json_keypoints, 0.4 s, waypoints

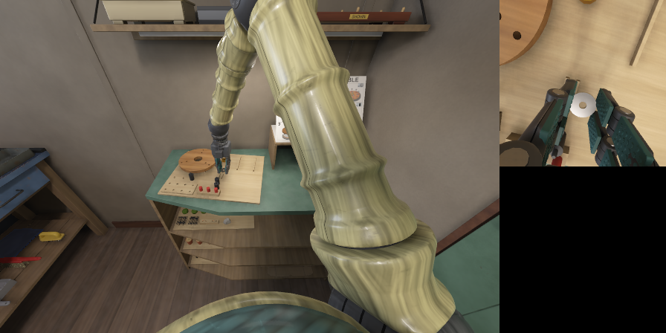R 774 -228 68, 1 1 -100, -57 -82 -1, 26. Camera 127 -39 613, 69 -36 -63, -46 -89 0
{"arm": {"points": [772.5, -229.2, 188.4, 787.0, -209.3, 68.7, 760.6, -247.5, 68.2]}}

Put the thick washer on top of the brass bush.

{"arm": {"points": [677.8, -357.4, 209.8, 683.9, -347.8, 89.9, 672.2, -364.9, 89.8]}}
